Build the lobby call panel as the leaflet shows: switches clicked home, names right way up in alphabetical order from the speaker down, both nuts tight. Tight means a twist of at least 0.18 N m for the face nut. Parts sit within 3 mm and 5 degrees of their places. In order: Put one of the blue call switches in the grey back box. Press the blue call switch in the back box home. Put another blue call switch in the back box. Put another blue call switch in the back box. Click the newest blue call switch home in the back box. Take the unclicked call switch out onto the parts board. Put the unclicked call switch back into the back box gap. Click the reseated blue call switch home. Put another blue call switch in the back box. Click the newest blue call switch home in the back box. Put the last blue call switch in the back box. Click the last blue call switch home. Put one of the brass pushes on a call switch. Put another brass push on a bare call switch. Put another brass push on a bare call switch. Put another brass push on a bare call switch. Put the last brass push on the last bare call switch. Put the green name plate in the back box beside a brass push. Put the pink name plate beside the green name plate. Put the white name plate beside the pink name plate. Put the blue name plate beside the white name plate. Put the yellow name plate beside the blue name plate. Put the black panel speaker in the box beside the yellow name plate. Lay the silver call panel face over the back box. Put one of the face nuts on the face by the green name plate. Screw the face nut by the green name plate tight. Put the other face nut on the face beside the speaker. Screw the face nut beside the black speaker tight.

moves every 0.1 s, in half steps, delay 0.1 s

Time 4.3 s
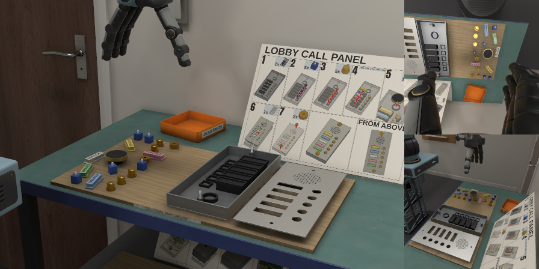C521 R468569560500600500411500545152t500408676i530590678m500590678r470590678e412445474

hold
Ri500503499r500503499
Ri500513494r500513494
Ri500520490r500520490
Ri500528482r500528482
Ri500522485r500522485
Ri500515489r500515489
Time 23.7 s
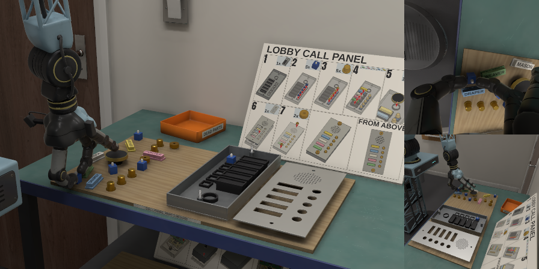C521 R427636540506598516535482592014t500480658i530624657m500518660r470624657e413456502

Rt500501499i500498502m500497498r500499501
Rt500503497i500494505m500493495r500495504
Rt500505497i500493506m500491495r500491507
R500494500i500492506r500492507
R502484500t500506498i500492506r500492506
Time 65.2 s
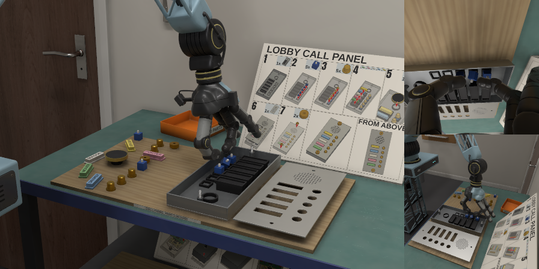C521 R510629557516598490559498581021t500476658i530624658m500521660r470625656e441474512

R514500498503544508500e522512497
R510498497502534504500
R506500499502520502500
R502500500
R502500498500502502500
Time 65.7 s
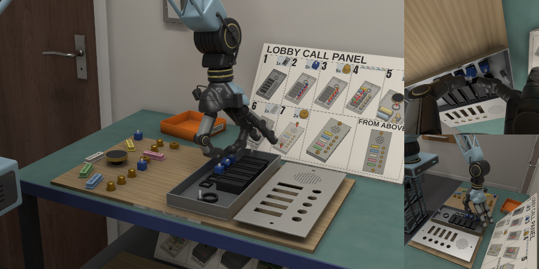C521 R513629556509599489581500559021t500476658i530624658m500521660r470625656e445476512

R500500500
hold
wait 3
R500504500
R500506500
R500510500
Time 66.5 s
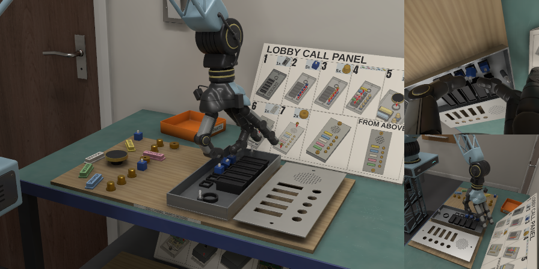C521 R513629556508599489581500559021t500476658i530624658m500521660r470625656e445477512

R500512498
R500514498
R500512500
R498508500
R498504500
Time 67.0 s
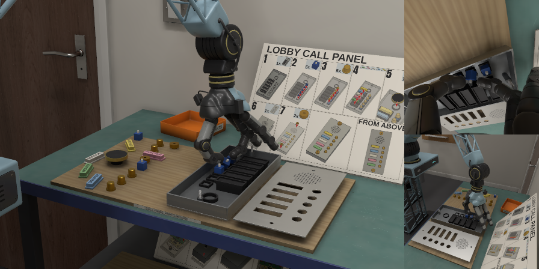C521 R513632556508599489581500559021t500476658i530624658m500521660r470625656e447479513

hold
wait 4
R500502500502500498500
R500502500504500496500
Rt500499501
hold
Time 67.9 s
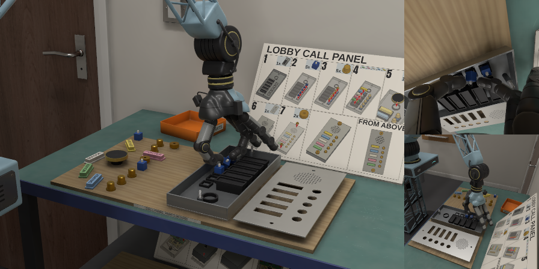C521 R513633556509599490581499559021t500477657i530624658m500521660r470625656e446478513

R502502500
hold
Rt500501501m500499500
Rt500504500m500495500
hold
Rt500504500m500495500
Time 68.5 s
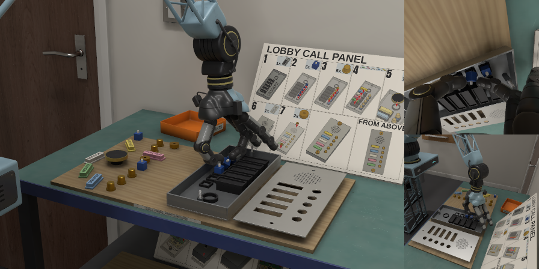C521 R513633556509599490581498559018t500478657i530624658m500519660r470625656e446478513

Rt500500499i500500499m500498499r500499501
Rt500502499i500498502m500495497r500495504
Ri500493506m500494496r500493506
Rt500503499i500492507m500493496r500493506
Ri500491507m500493497r500492506
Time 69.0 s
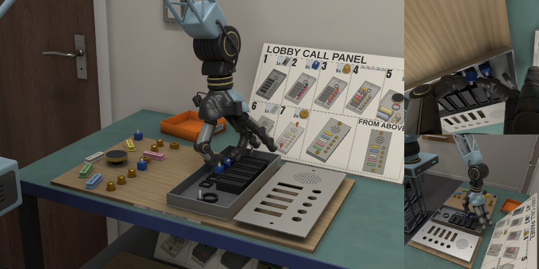C521 R513633556510599490581498559017t500478657i530619662m500519660r470620661e446478513

Ri500492506r500492506
hold
Ri500497502r500492506
hold
hold
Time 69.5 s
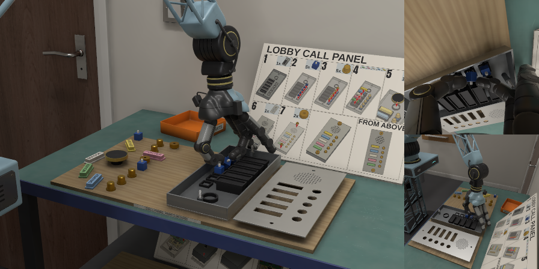C521 R513633556510599490581497559017t500478658i530608670m500519660r470617663e446478513

R500500498
R500498498
R500496498r500492505
R500494498
R500494500t500504498m500494497r500492505
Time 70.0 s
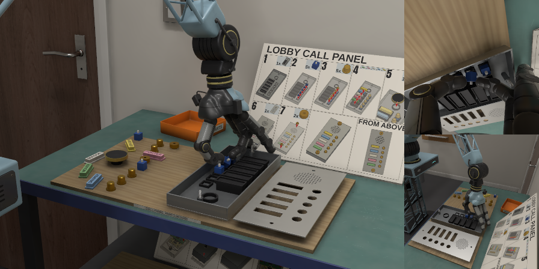C521 R513632556510599491581497559017t500478658i530606672m500519660r470613666e445478513

R500492500r500492505
R500492500r500492505
R500494500r500492505
R500496500r500492504
Rr500491504
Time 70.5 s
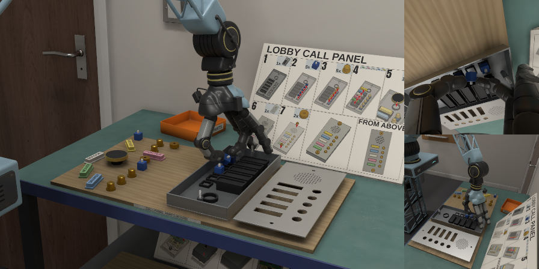C521 R513630556510599490581498559017t500478658i530606672m500519660r470604672e445477512

hold
hold
hold
R500494500
R498486500
R494478501498494498500
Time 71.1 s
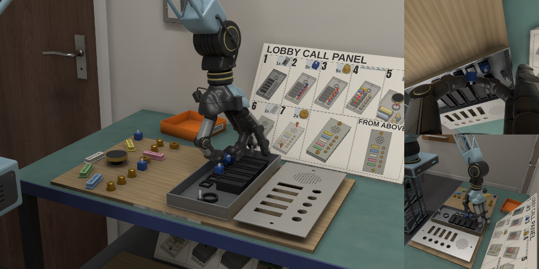C521 R513630556510599490581498559017t500478658i530606672m500519660r470595676e445476512

R490472501495486495500
R482472502493474491500
R474478499492466487500
R470486500492462483500
R468492500492458481500
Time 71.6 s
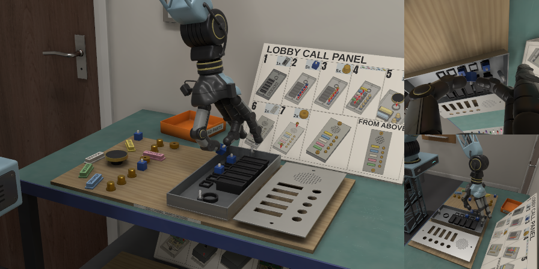C521 R509623556518598488569496572017t500478658i530606672m500519660r470595676e437471511

R466496502492456481500
R466500500494456481500
R468502500496456480500
R468502500496458480500e432490520
R474506499498466484500e438498523
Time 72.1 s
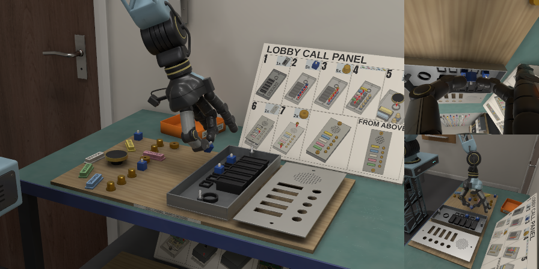C521 R502622556537593493537492593017t500478658i530606672m500519660r470595676e420466515

R482510498501476488500e443506529
R486510498499480490500e442512535
R486510498499480490500e432518542
R486512500501482492500e423526551
R486512500501484492500
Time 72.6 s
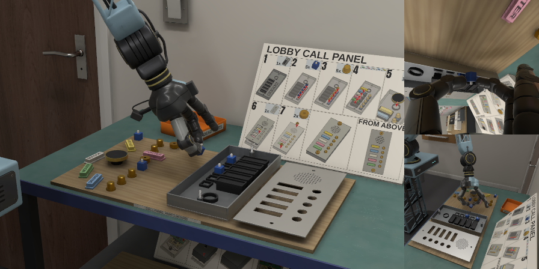C521 R496624557549587505507491599017t500478658i530606672m500519660r470595676e405467523

R488514499501484492500
R488514499501484492500e413552563
R490514499501484492500
R488516499501482492500
R488524499503480490500e422578559
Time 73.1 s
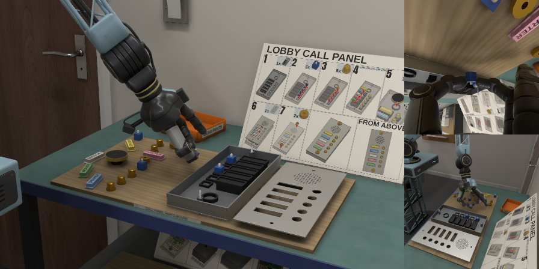C521 R493628557553584514490490599017t500478658i530606672m500519660r470595676e384479539

R488526499503484492500e434578554
R494522499501490494500e458560539
R498518498
R502514498
R500510500
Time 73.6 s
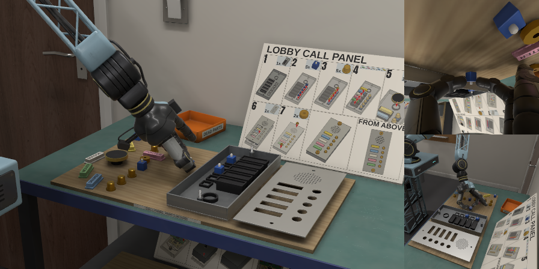C521 R490633557556580521478490597017t500478658i530606672m500519660r470595676e371494550

R500506500
R500504500
hold
hold
Rt500502499m500497499
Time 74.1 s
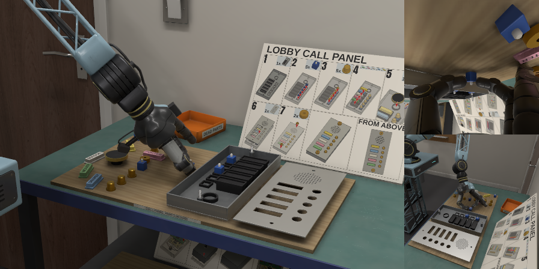C521 R490635557556580521478490597017t500478658i530606672m500519660r470595676e371496551

Rt500501500i500501500m500499500
Rt500499500m500501500
hold
Rt500498500i500498501m500502500
hold
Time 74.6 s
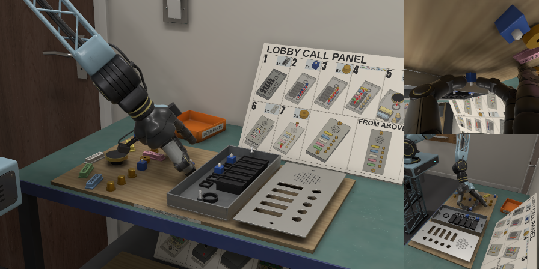C521 R490635557556580521478489597018t500478658i530607671m500519660r470595676e371496551

Ri500498501r500502499
Ri500501500m500501500
Ri500499501
hold
R500498500
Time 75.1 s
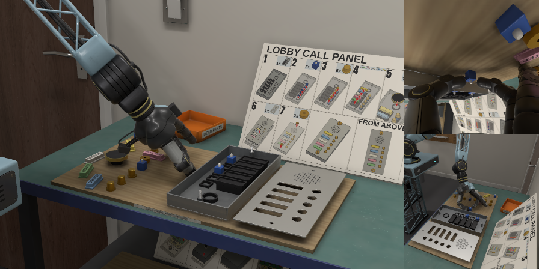C521 R490635557556580522478489597021t500476658i530607671m500521660r470596675e371496551

R500496500i500499500
R500494498498500504500i500501499
R500488498497502510500
R502482500495502513500i500505497r500507497
R502486500497502510500i500511492r500514492e561440455
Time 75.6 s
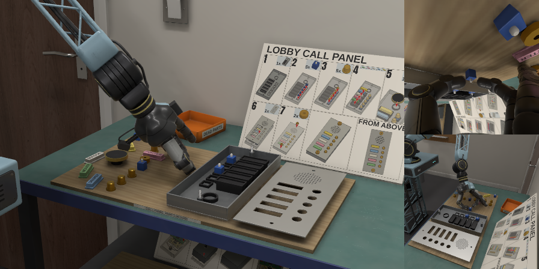C521 R490634557553582520479490597022t500476658i530607671m500521660r470597675e376490548

R500492502497504508500i500512491r500517490e546458466
R500496502497506508500r500516490e543464469
R500498500497506508500i500509493r500512492
R500496500499504508500i500506495r500509493
R500494502499504506500i500505496r500507494
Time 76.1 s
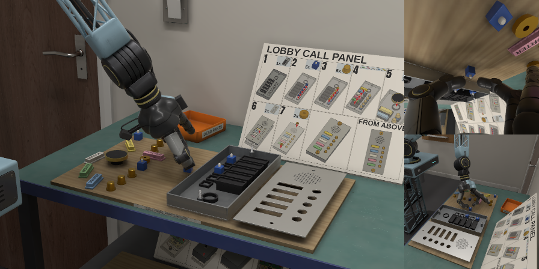C521 R490632557547587517483491598022t500476658i530619662m500521660r470615664e389478538

R500498500497504506500
R500500500497504508500r500503497
R502492500499504508500r500502499
R502492502501506506500i500501499
R500498502499510506500e569482452
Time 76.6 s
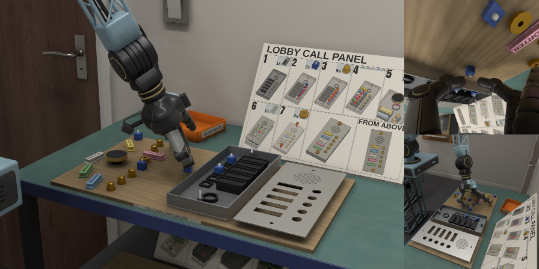C521 R490631557542590513488492599022t500476658i530624658m500521660r470624657e407468524

R498500502499510508500
R500496500499510508500i500502498
R500498500499510506500
R498500502499510506500
R498500502499512506500
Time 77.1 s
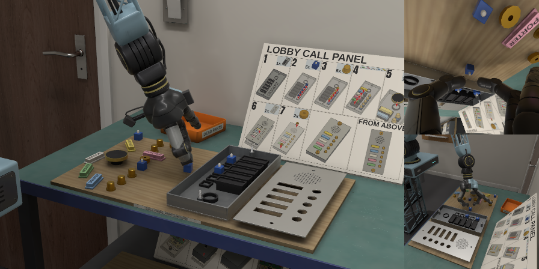C521 R490630557538592508498492600022t500476658i530623659m500521660r470625657e421465513

R500498500499512506500
R498500502497516510500
R498500504498528516500
R498500504496540521500
R495500505499542522500
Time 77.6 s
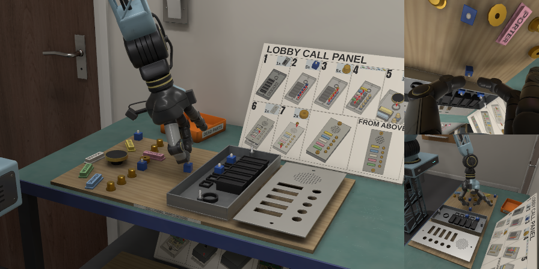C521 R490630558531595501515494599022t500476658i530623659m500521660r470625657e431466508

R495502507500540520500
R498500502500530516500
R500500502499518510500
R500500502501508506500
hold
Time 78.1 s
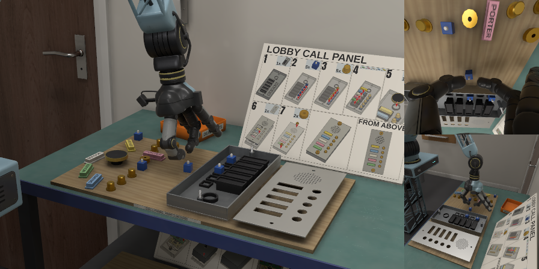C521 R488630559515599493545500589022t500476658i530623659m500521660r470625657e440469505

hold
hold
hold
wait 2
R500504496500492498500
R499510494497482494500
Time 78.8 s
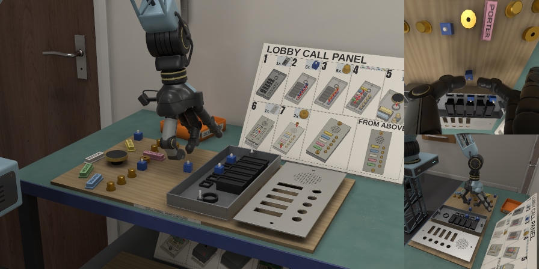C521 R488630559514599493546500589022t500476658i530623659m500521660r470625657e441469504

R497514492497476492500
R497516492497474494500
R499516494500484496500
R500516498500494498500
R500512500
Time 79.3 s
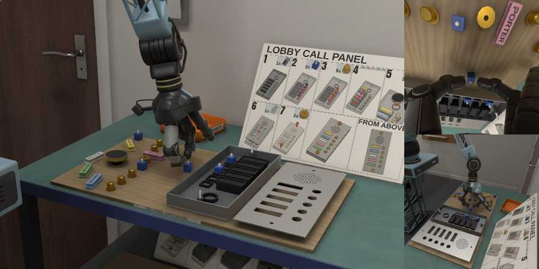C521 R488633557519598494529500596022t500476658i530623659m500521660r470625657e440470506

R502506500
hold
R500500500
hold
hold
Rt500502500i500502498m500498500
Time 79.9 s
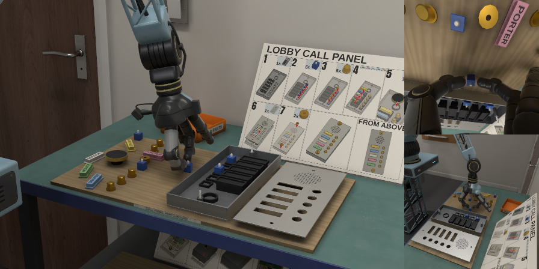C521 R488635557520598494528500596022t500476658i530623659m500521660r470625657e440471508

Rt500505500m500495500
hold
Rt500504500m500495500
Rt500504500m500495500
Rt500499500m500498500
Rt500500499i500502498m500498498r500499501
Rt500501498i500499501m500496497r500496503
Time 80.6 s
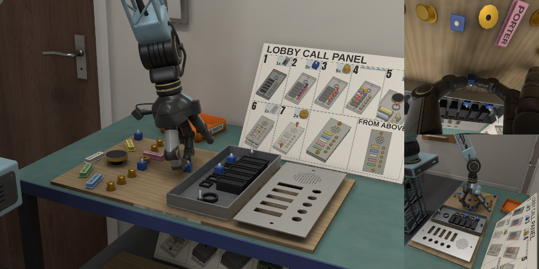C521 R488635557520598494528500596012t500481658i530622660m500516661r470625657e440470508

Ri500496503r500494505
Rt500503499i500495504m500496499r500493506
Ri500495504m500496499r500492506
R500498500t500503499i500493505m500495499r500492506
R500494500t500504499i500492506m500494498r500492506
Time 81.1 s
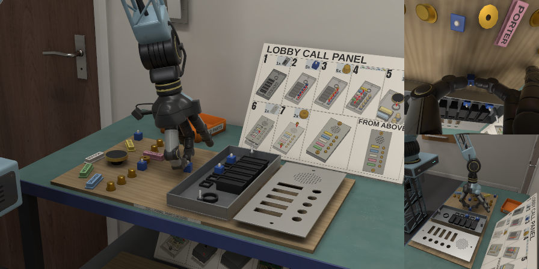C521 R488635557520598494528500596011t500481657i530617663m500515659r470619662e440470508

R500492500t500504498i500493505m500493497r500492505
R500490500t500505498i500493505r500492505
R500488500i500496503
R500486500i500497502r500493504
R500488500i500500499r500494503
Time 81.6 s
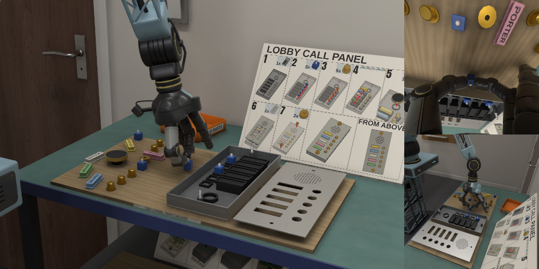C521 R488633557520598494528500596010t500481658i530607671m500515660r470606671e439469506

hold
R500498500i500499500r500496502
Ri500494503r500496502
Ri500492504r500496502
hold
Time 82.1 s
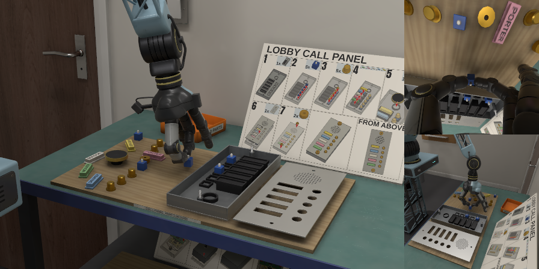C521 R488631557520598494528500596010t500481658i530605671m500515660r470598675e439468505

Ri500494503r500498501
hold
hold
Ri500505497r500505497
Ri500505497
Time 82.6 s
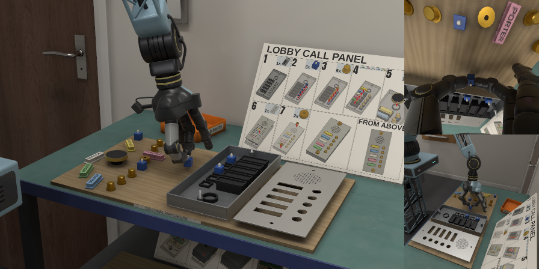C521 R488631557520598494528500596010t500481658i530596676m500515660r470595676e439468505

Ri500505497
Ri500505497r500505497
Ri500505497r500505497
Ri500505497r500505497
Ri500505497r500505497
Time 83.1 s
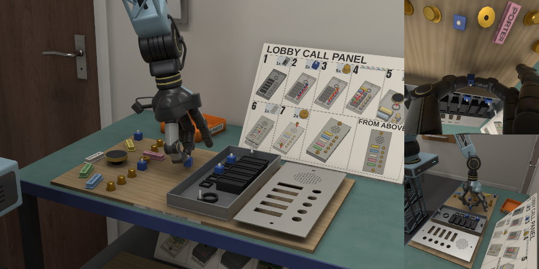C521 R488631557520598494528500596010t500481658i530603672m500515660r470602672e439468505

Ri500505497r500505497
hold
hold
R500492500
R504484500500502500500
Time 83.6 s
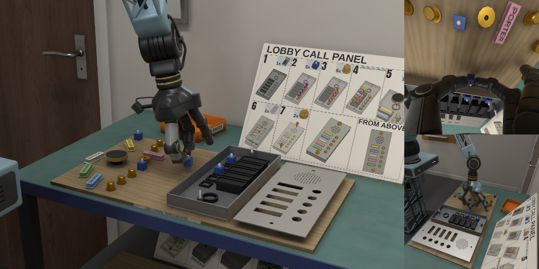C521 R488631557520598494528500596010t500481658i530609668m500515660r470608669e439468505

R514472500502506498500
R526464501502510498500
R538464502502514498500
R551472502502518496500
R559488503502522496500
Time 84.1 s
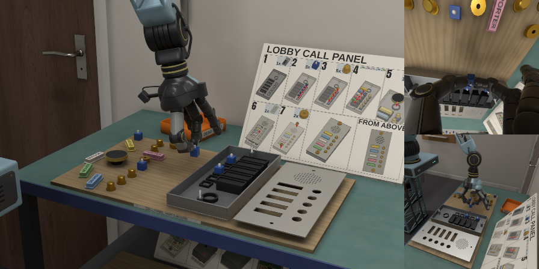C521 R494624557521598494535498594010t500481658i530609668m500515660r470608669e438466502

R557504503502522496500
R550520500500518496500
R540528501500514496500
R530532502502510496500
R518530502502506496500
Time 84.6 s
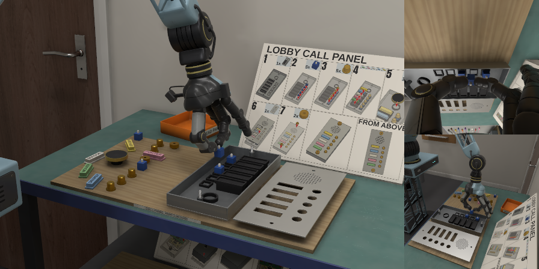C521 R507625557522597491550497587010t500481658i530609668m500515660r470608669e443471506

R508522499
R502514500
R500508500500500500500
hold
hold
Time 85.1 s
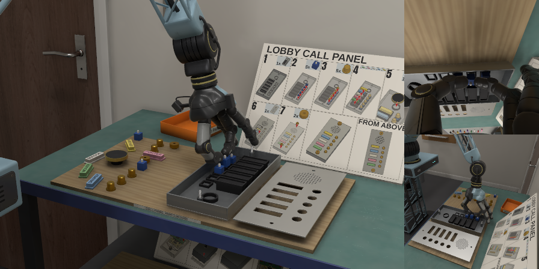C521 R511631558524597490554496584010t500481658i530609668m500515660r470608669e445475510

hold
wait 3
R500500500502496498500
R500500500502492498500
R500500500502494498500
R500502500
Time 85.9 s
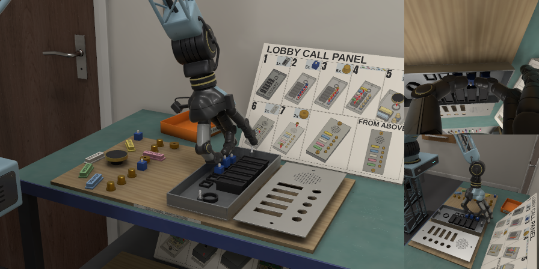C521 R510631558525596491551495586010t500481658i530609668m500515660r470608669e444474509

R500504500
R500504500
hold
hold
R498500498
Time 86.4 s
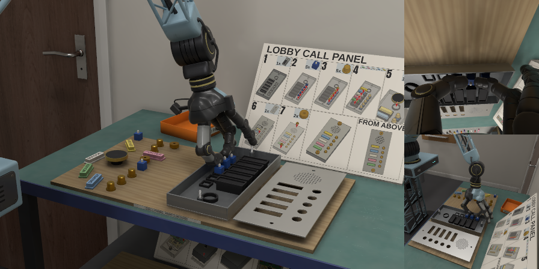C521 R511632558526596492550494586010t500481658i530609668m500515660r470608669e444475510

hold
R496500498
hold
R498500500498500500500
R500502500496500502500
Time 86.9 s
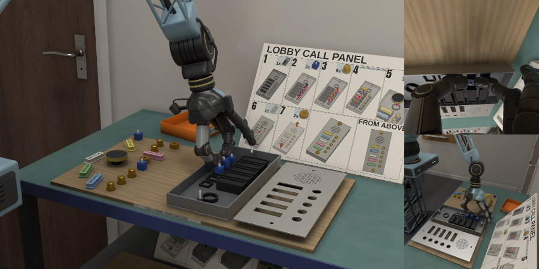C521 R510632558526596492550494586010t500481658i530609668m500515660r470608669e444474510

R500502502494500503500
R500502502494500503500
R500502502494500503500
R500502502496500502500
R500502500498500502500
